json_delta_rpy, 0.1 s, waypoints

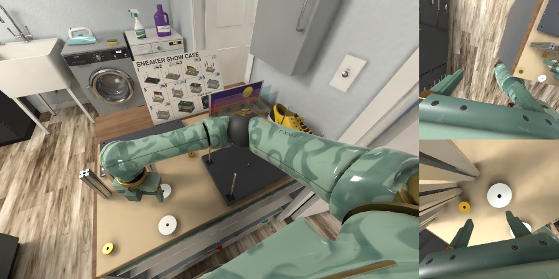R 400 50 913, 0 1 -100, -48 -88 0, 72. L 376 419 1190, 0 -1 -100, 0 -100 1, 110. Base. Head -26 47. Camera 125 -34 1411, 61 -30 -73, -43 -90 0

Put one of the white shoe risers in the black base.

{"right": {"position": {"x": 9.1, "y": -3.5, "z": 17.9}, "rotation": {"roll": 0.0, "pitch": 0.0, "yaw": 4.1}}, "left": {"position": {"x": 0.2, "y": 0.1, "z": 0.0}, "rotation": {"roll": 0.4, "pitch": 0.0, "yaw": 0.0}}, "base": {"forward": -0.1, "left": -0.2, "turn_left": 0.0}, "head": {"pan": 0.8, "tilt": 0.1}}
